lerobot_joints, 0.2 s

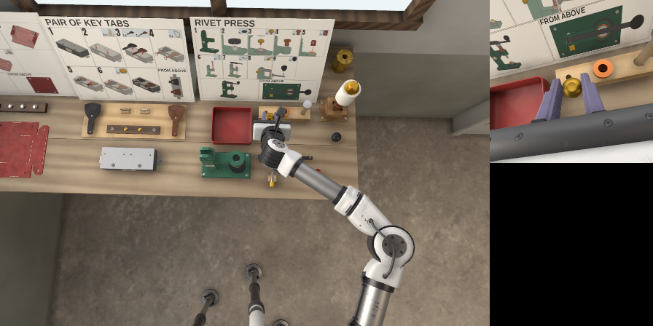R joints -37 95 -101 82 -128 59 73, 451 716 89, 34 64 -69, 88 -48 -1, 27. Torso joints 599. Camera 230 450 1066, 8 16 -98, 89 -45 -1
{"j1.pos": -36.7, "j2.pos": 94.6, "j3.pos": -100.5, "j4.pos": 81.6, "j5.pos": -127.8, "j6.pos": 58.7, "j7.pos": 72.8, "grip.pos": 25, "t1.pos": 598.7}

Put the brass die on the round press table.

{"j1.pos": -30.5, "j2.pos": 96.9, "j3.pos": -100.6, "j4.pos": 94.6, "j5.pos": -129.5, "j6.pos": 62.2, "j7.pos": 79.1, "grip.pos": 0, "t1.pos": 599.1}
